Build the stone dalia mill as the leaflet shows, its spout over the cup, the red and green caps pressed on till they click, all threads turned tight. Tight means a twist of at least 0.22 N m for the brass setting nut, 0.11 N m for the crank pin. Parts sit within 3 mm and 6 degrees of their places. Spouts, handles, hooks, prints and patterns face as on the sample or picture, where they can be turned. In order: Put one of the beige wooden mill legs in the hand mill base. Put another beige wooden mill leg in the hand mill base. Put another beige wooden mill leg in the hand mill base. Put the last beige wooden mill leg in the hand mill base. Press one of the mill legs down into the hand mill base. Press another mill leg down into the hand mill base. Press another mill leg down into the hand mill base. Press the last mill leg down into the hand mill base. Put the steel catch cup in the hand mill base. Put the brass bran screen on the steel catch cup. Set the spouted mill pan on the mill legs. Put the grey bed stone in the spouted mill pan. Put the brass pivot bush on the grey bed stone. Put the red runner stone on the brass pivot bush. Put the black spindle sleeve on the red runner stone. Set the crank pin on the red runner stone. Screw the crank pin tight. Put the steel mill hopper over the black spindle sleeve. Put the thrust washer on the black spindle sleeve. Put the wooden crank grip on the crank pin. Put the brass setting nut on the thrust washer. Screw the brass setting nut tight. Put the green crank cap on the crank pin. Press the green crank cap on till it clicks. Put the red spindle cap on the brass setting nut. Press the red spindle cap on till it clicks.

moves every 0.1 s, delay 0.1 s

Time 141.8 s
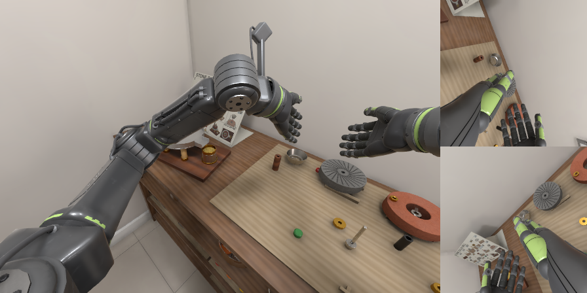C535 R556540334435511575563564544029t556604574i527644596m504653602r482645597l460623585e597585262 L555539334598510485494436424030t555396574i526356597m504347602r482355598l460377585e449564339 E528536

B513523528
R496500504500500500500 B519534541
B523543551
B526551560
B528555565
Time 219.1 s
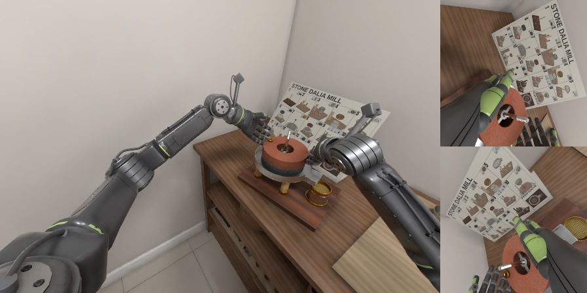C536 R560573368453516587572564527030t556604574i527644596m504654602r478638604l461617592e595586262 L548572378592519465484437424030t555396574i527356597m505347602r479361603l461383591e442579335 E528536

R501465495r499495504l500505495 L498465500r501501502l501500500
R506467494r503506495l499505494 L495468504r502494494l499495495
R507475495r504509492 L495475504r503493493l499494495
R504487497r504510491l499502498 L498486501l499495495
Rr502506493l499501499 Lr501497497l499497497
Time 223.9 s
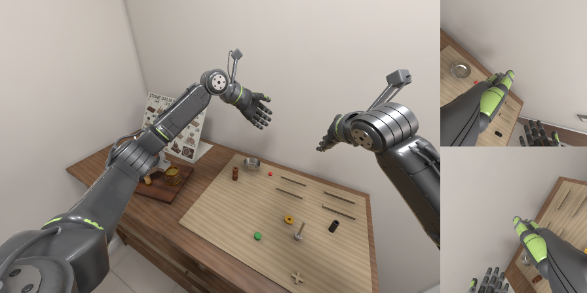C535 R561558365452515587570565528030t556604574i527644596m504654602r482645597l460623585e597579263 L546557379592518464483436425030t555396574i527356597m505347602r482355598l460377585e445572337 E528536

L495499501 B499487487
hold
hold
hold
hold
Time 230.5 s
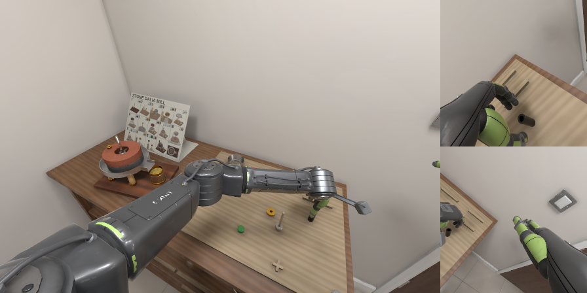C535 R616574303499600499540501592030t556604574i527644596m504654602r482645597l460623585e625561216 L583636346500600500432500427040t515481625i524426625m507426625r490460566l479461560e489580325 E528536

R498499500 L499516500t500489500i500512500m500512500
L499510499t500497499i500502500m500502500
L499504499t501485496i499507498m499507498r500500498l500500498
Lt500498499i500502499m500501499r501500500l501500500
Lt501487496i499509498m500508497r500500498l500500499
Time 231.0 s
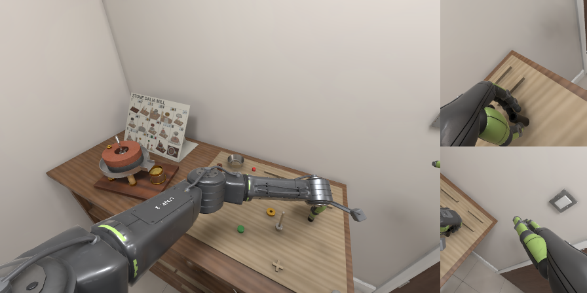C535 R616574303499600499540501592030t556604574i527644596m504654602r482645597l460623585e625561216 L583642346501600499433500426015t515467624i524437625m506437625r490460566l479461559e489583324 E528536

Lt502476490i498514495m499514494r500500497l500500497
Lt504468485i497516494m499517493l501500497
Lr500500497
Lr500500497l501499498
L498497500t502477490i498511496m499513494l500500498
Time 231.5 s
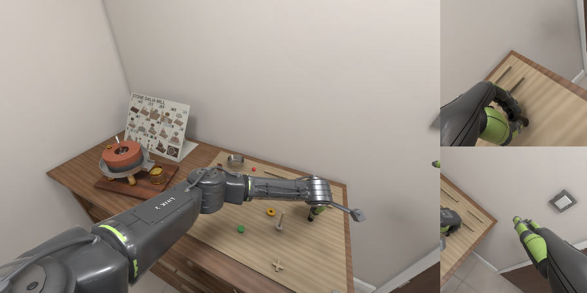C535 R616574303499600499540501592030t556604574i527644596m504654602r482645597l460623585e625561216 L583642346501600500433500426009t516464623i523441624m506439625r490460562l479461556e489583324 E528536

L498492500t501484495i499508498m499510496r500500497l500500498
L497485500t501487495i499507498m500509496r500499497l500500498
L489475502500497500500t501488496i499506498m500508496l500499498e492487509
L478469506500494500500t501489496i499505498m500507497r500499498l500499498e483484514
L463472511500491500500r500499498e471488517
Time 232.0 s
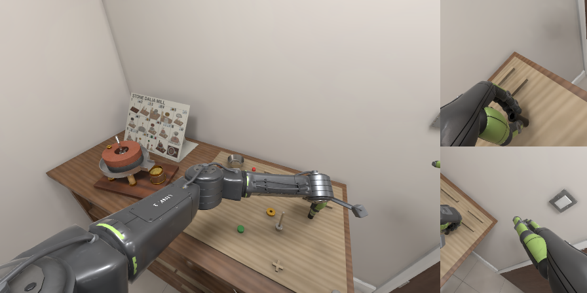C535 R616574303499600499540501592030t556604574i527644596m504654602r482645597l460623585e625561216 L580634347501600500435500424010t516465623i524441625m506439625r490459558l479460553e485578328 E528536

L452479514500488500500t501487495i499506498m500508497l500499499e463493517
L447484515499486500500t501482494i499508498m500510496r499499499e460494515
L447484515499486500500t501479492i498510497m500511495r499498499l500499499
L448484515500487500500i498510496m499512494
L449484515500487501500i498510496
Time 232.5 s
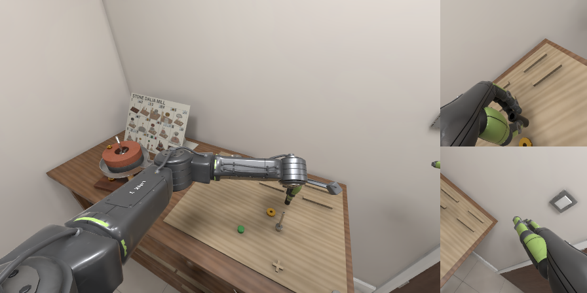C535 R616575303499600499540501592030t556604574i527644596m504654602r482645597l460623585e625562216 L556624355501600500454500411010t516465623i524441625m506439625r490458556l478458551e463575336 E528536

L448484516499486501500t501481493i498509497m499512495e463492505
L448484516499486500500e462489504
L447484516500486500500t501482494i498508498m501510496
L447484515500487501500t501484494i499507497
L448483516500487501500t501485495i499507497m500509496
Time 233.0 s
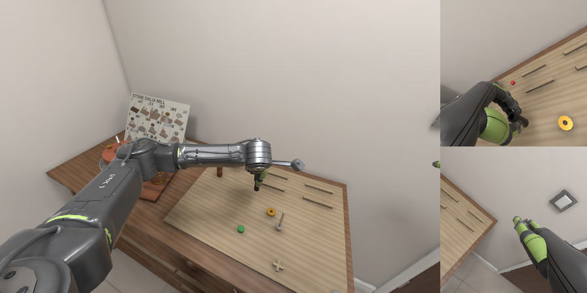C535 R616574303499600499540501592030t556604574i527644596m504654602r482645597l460623585e625561216 L528616364501600500478500403010t515465624i523442625m506439625r490457556l478458551e442570338 E528536

L448484516500486500500t500487496i499505498m500508497
R499499499 L449484515500486500500t500491497i499503499m500506498e465490493
L448484515499486501500t500493498i499502500m500505498e467488492
L449484515500487501500e470489491
L449485515500487500500
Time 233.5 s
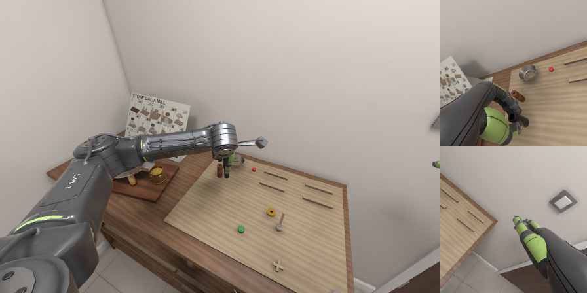C535 R616574303499600499540501592030t556604574i527644596m504654602r482645597l460623585e626562216 L504609373501600500501500400011t515466624i524441625m507439625r490457556l478458551e427567335 E528536

L449484515500487500500t500493498
L449483515500486500500
L449484515500486501500
L449484515500487501500
L449484515500487500500
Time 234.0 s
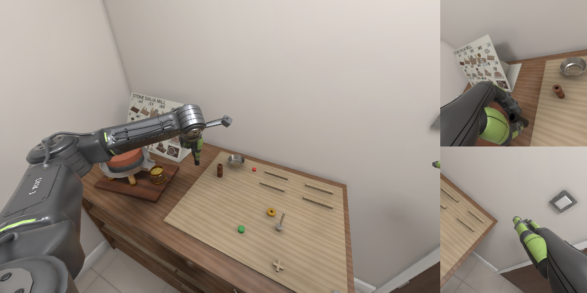C535 R617574303499600499540501592030t556604574i527644596m504654602r482645597l460623585e626562216 L474600383501600500528500404011t515466624i523441626m506439625r490457556l478458551e409562327 E528536

L449484514500486500500e482491488
L449484514500486500500e485492489
L449483515500487500500e487493490
L449484515500487501500e490494492
L449483515501486501500t500492498i500503499
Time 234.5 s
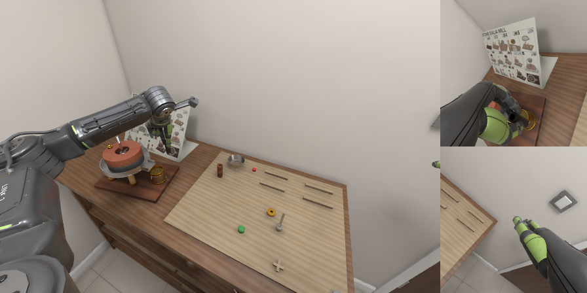C535 R617574303499600499540501592030t556604574i527644596m504654602r482645597l460623585e626562216 L446592392501600500551499414011t515466624i523441626m506439625r490457556l478458551e400558321 E528536

L450484514501486501500
L450484514500487500500
L449483514500487500500t501491497
L449483514501486501500
L449484515501486501500
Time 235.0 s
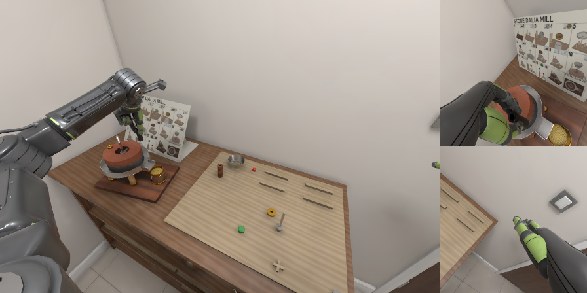C535 R617574303500600499540501592030t556604574i527644596m504654602r482645597l460623585e626562216 L422584400502600500569499428011t515466624i524441625m506439625r490457556l478458551e398557319 E528536

L451485514500487500500
L457493512500488501500t500490497i499504498m500507497
L467502509501491501500t500489497
L482509505501495501500i499505498e503499501
L494512501t501487496m499508497
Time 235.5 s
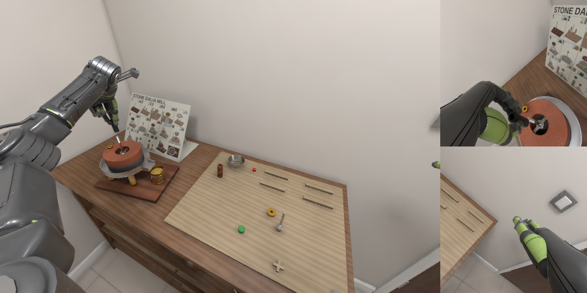C535 R617574303500600499540501592030t556604574i527644596m504654602r482645597l460623585e626562216 L397581408502600500584499446011t515466624i524441625m506439625r490457556l478458551e402555322 E528536

L500507499
L501502498
Lt500490497i499504499m500507497
Lt500493498i499503500m500506498
hold
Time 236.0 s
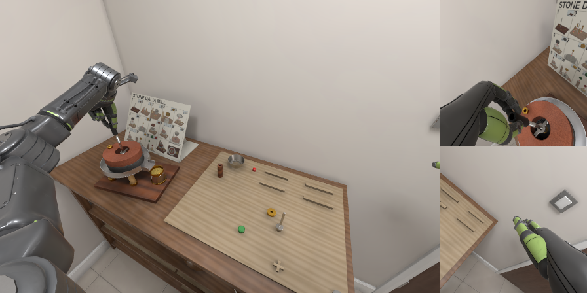C535 R617574303500600499540501592030t556604574i527644596m504654602r482645597l460623585e626562216 L396584409501600500584499446010t516465624i524441625m506439625r490457556l478458551e402555322 E528536

Li499503499m500505498
L501498498t500494498i499502499
L502498498t500496499i500501499m500504498r500500501l501500501
hold
Lt500494498r500501502
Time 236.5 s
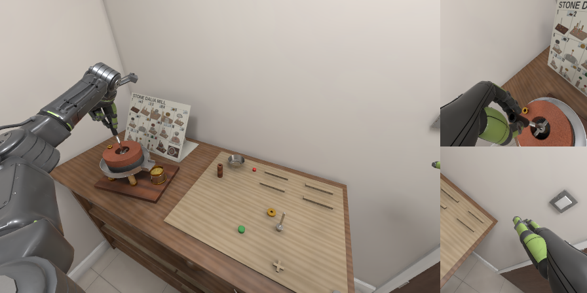C535 R617574303500600499540501592030t556604574i527644596m504654602r482645597l460623585e626562216 L396584409501600500584500446011t515467624i524441625m506439625r490457556l478458551e402555322 E528536

Lt500492497i499502499m500505498
Lt500491497i499503499r500500499
L501500498t500489497i499504499m500506498
L501502499501500501500t500486495i499506498m500508496l500500499
L501504500501500502500t500485495m500509496r500499499
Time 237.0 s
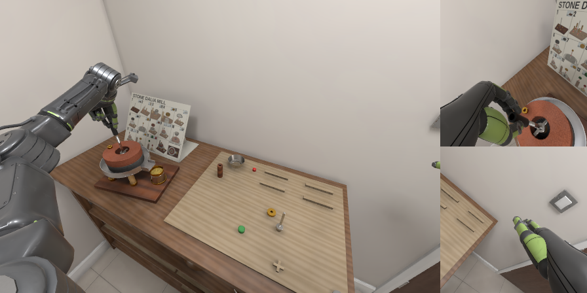C535 R617574303500600499540501592030t556604574i527644596m504654602r482645597l460623585e626562216 L397585409501600500584500446011t516466624i524441625m506439625r490458556l478458552e401556321 E528536

L501505499t500487495
L501504498t500487496m500508497
L500503498
L500502499
L501501499t500489497i499504499m500507497
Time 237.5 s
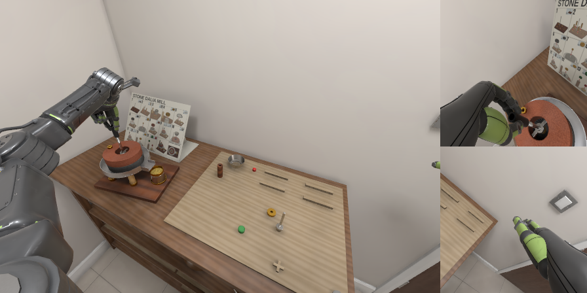C535 R617574303500600499540501592030t556604574i527644596m504654602r482645597l460623585e626562216 L397587409499600501584501446010t515465624i524441625m506439625r490457556l478458551e401556321 E528536

Lt500490497
L501498498i499503499
Lt500491497m500506497
L500500498t500492497i500502499
L500505498t500492498
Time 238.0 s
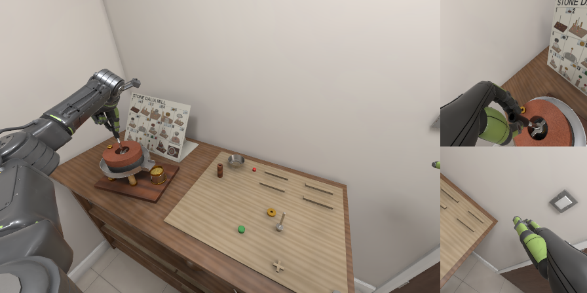C535 R617574303500600499540501592030t556604574i527644596m504654602r482645597l460623585e626562216 L397588409499600501584501446011t515466624i523441625m507439625r490457556l478458551e401557321 E528536

L500511498t500491497i500503499
L501517499t500488496i499504499m499508497
L501521499t500487496
L501523498i499505499
L500522498
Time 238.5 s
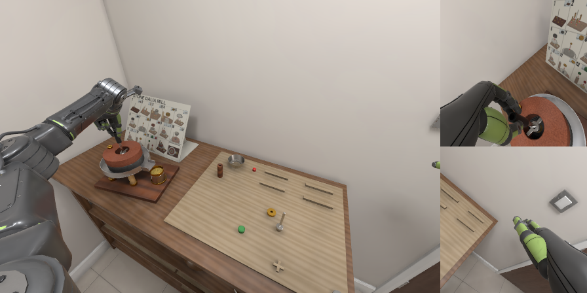C535 R617574303500600499540501592030t556604574i527644596m504654602r482645597l460623585e626562216 L397596409499600501584501446010t515465624i524441625m506439625r490457556l478458551e400559320 E528536

L500520498
L500516498t500489497i499504499
L500511498t500490497i499503499m500507497
L500505498t500493498i499502499
L500501498t500494498m500506498
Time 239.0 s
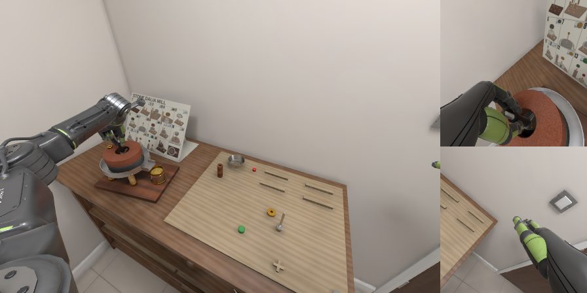C535 R617574303500600499540501592030t556604574i527644596m504654602r482645597l460623585e626562216 L397606409499600501584501446010t515466624i524441625m506439625r490457556l478458551e399562319 E528536

Li500501499m500505498
hold
Lt500491498i500502500
Lt500495499i499501500m500503499
L501498499t500499500i499500500m500501500
L500498499t500502500i500498500m500498500
L500497499t500504500i500496500m500496500
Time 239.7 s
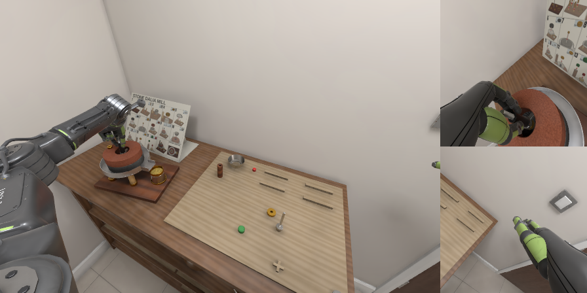C535 R617574303500600499540501592030t556604574i527644596m504654602r482645597l460623585e626562216 L397607409499600501584501446013t516467624i523440625m506438626r490457556l478458551e399562320 E528536

L500494498t500510500i500490500m500491500r500501502l500501501
L501489498t500513500i500487500m500487500r500503503l500502504
L502479498m500491500r500502506l500501503
L504466497l501501505
L510459494500501500500r500500503
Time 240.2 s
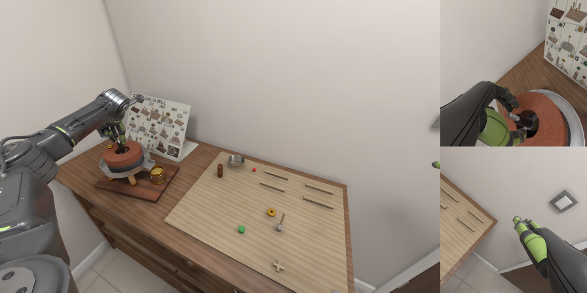C535 R617574303500600499540501592030t556604574i527644596m504654602r482645597l460623585e626562216 L397601409499600501584501446039t515480624i524427625m506426625r490459560l478460554e399561320 E528536

L519459489500504499500r500500502l500500503
Re500500502 L528467484501508499500r500500502l500500502e493490494
L535479480502513498500r500500502
L541490476502516497500r500500502l501500501
L545497474502516497500r500500502l501500501
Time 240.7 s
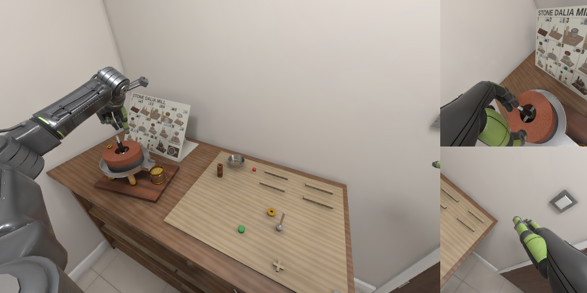C535 R617574303499600499540501592030t556604574i527644596m504654602r482645597l460623585e626561216 L410584401501600503576501435041t515481624i524426625m506426625r490459564l478460558e396556317 E528536

L547502474501516497500
L549504475501516497500
L549505475502516497500l500501501
L548505475502516497500
L548506475501516497500
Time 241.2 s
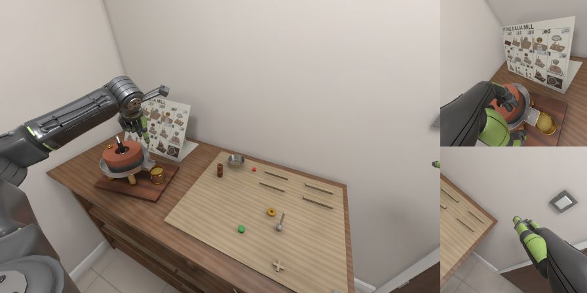C535 R617574303499600499540501592030t556604574i527644596m504654602r482645597l460623585e626561216 L438586386508600506551501414041t515481624i524426625m506426625r490459566l479461560e391557312 E528536

L548507476500516497500
L548508478500516497500
L548508479500515496500e508501510
L548509479499515496500e510501511
L548509479499516496500e513502513
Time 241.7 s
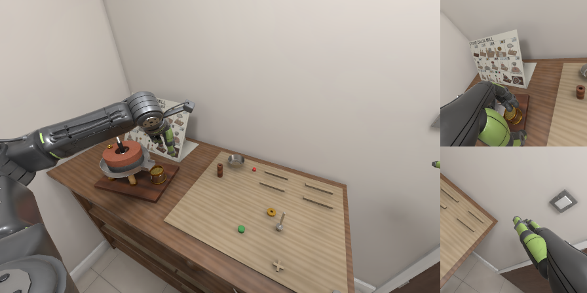C535 R617574303500600499540501592030t556604574i527644596m504654602r482645597l460623585e626562216 L461591375514599503527500404041t515481624i524426625m506426625r490459566l479461560e393558314 E528536

L548511480499516496500
L547511480499515497500
L548511480499515497500
L548511481500516496500
L548512481500516496500
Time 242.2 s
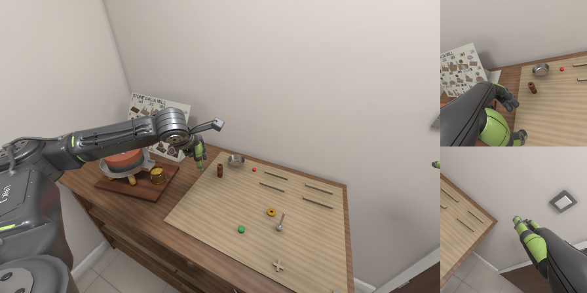C535 R617574303499600499540501592030t556604574i527644596m504654602r482645597l460623585e626562216 L490598363520598496494497400041t515481624i524426625m506426625r490459566l479461560e404562324 E528536

L548511481499515496500e526508517
L548511481499515497500e527507517
L547511481500515497500e530507516
L547511480500515496500
L548511480500516496500
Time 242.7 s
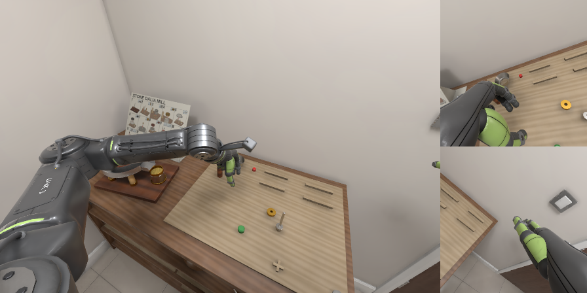C535 R617574303499600499540501592030t556604574i527644596m504654602r482645597l460623585e626561216 L514604353523597489469497405041t515481624i524426625m506426625r490459566l479461560e416565331 E528536

L547511481500515496500
L547512481499515497500
L547512481499515497500
L547511481500515496500e536510506
L541514484500514496500e531511503
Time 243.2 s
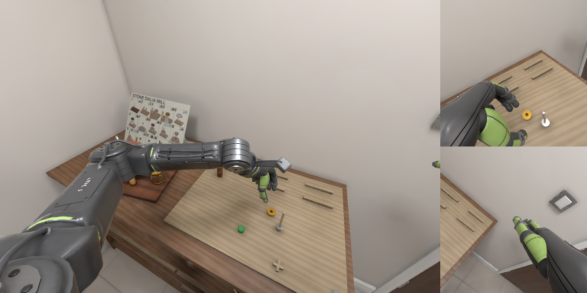C535 R616574303499600499540501592030t556604574i527644596m504654602r482645597l460623585e625561216 L540610342524595481443498418041t515481624i524426625m506426625r490459566l479461560e435572336 E528536

L529520488500510497500e523513500
L516523492500506498500e514514498
L506519497500502499500e506510498
L500513499
hold
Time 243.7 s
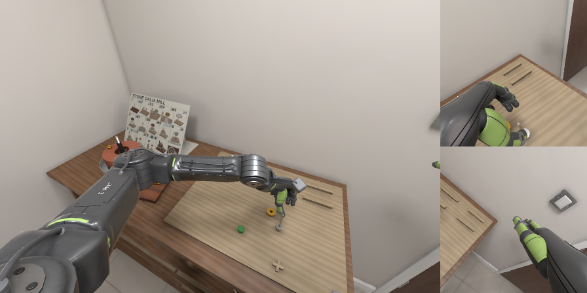C535 R616574303499600499540501592030t556604574i527644596m504654602r482645597l460623585e625561216 L551621337524594477432500426041t515481624i524426625m506426625r490459566l479461560e445579336 E528536

hold
hold
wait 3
L497499501
hold
hold
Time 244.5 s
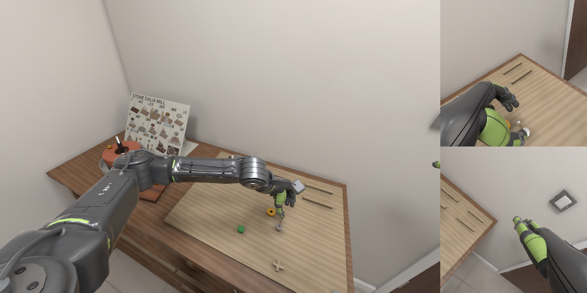C535 R616574303499600499540501592030t556604574i527644596m504654602r482645597l460623585e625561216 L551622338525594477433500426041t515481624i524426625m506426625r490459566l479461560e445579336 E528536

hold
L498505498
L498512498501500500500
L498520498
L498526499
